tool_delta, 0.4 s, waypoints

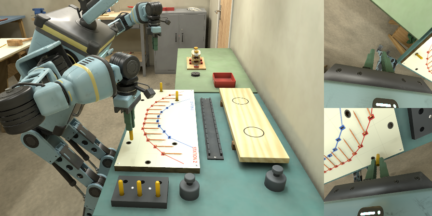R -117 453 773, 0 100 0, -28 0 -96, 10. L -49 382 1516, -1 100 0, 27 0 -96, 21. Base. Camera 1406, -1 45 89, 100 2 0

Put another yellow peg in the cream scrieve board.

R463360500501499466490 L500500501 B500500500
